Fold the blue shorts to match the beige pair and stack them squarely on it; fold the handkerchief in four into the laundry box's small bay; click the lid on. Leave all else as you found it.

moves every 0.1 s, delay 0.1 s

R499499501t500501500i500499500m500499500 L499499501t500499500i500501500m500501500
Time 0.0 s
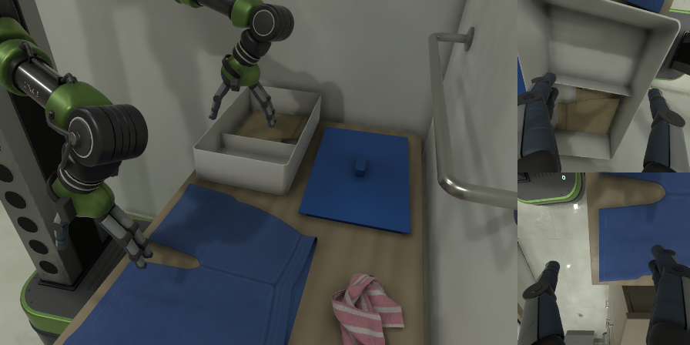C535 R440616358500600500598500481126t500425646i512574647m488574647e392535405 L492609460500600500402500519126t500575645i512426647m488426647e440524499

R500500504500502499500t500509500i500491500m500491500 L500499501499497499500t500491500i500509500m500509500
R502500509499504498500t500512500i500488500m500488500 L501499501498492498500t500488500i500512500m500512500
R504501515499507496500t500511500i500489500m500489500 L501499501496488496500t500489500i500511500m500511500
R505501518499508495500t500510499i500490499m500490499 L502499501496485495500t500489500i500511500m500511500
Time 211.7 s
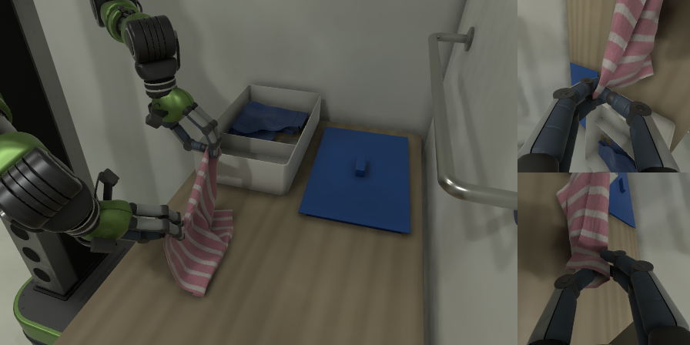C535 R467614366574554541565426480000t500499644i512503646m488503647e376552399 L478605413566571475432570520000t500497642i512495647m488502643e411552500

R483513506 L479517508500500502500
R483514506 L479518508
R482513507 L479517507500500501500
R483513506500500501500 L479517507500500501500
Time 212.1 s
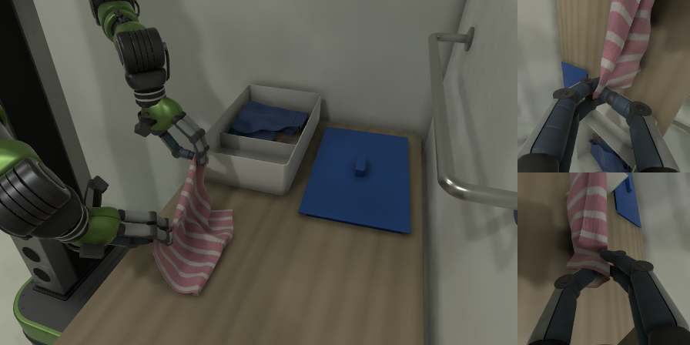C535 R461619368573554541565427480000t500499644i512503646m488503647e373552401 L470611416564572475431569521000t500497642i512495647m488502643e409552504

R483512506 L479516507
R483511506 L480516507501500501500
R483510506 L480516508
R484510506 L481515508500501502500
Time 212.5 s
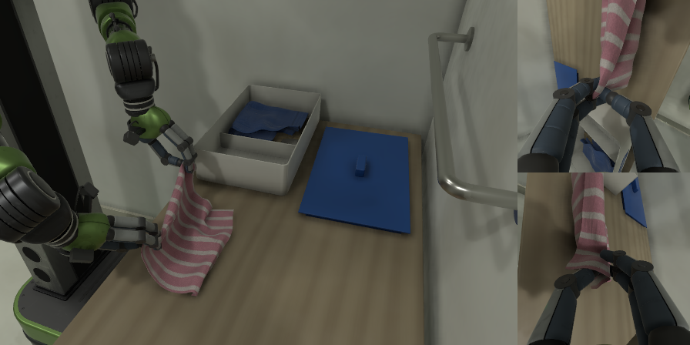C535 R455623369573555541566427480000t500499644i512503646m488503647e371552404 L463617418564573475430568521000t500497642i512495647m488502643e408552507

R484509506501500501500 L481514507500501502500
R485508506 L482513506
R486507506 L482512506
R486508505 L482511506500500501500
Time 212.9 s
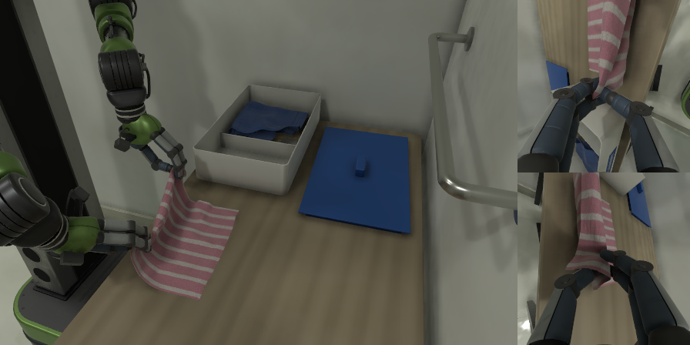C535 R450626371572555542566428479000t500499644i512503646m488503647e369552406 L457622420562574475429567522000t500497642i512495647m488502643e407552510

R486507505500500501500 L483511506
R486506505 L484510506500500502500
R488505505 L485509506
R489505504 L486508506
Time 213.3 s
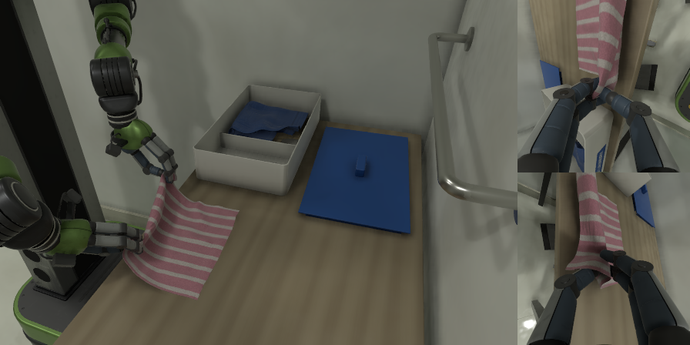C535 R445629373572555542567429479000t500499644i512503646m488503647e368552409 L451626421561575475428566521000t500497642i512495647m488502643e406552512

R489504504 L487508505501500501500
R490504504 L488507504
R491503504500500501500 L489506503
L493504503
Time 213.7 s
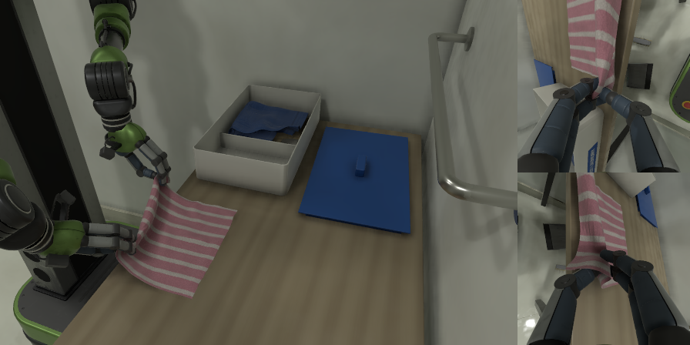C535 R442631374572555542567429479000t500499644i512503646m488503647e367552410 L447629423560576476427565522000t500497642i512495647m488502643e406552513

hold
L499500501
hold
hold
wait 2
